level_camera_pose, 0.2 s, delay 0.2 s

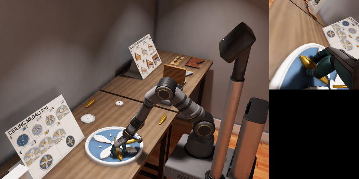R -46 1120 1278, 1 100 0, -95 1 -31, 25, tips 13 19 105, 17 57 105, 4 57 105. Base. Camera 1146, 2 48 88, 100 -4 0
R488780570501600500405501469025t500500500i500500500m500500500 B500500500

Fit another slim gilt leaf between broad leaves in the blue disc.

R489776570501600500405501469031t500497500i500502500m500504500
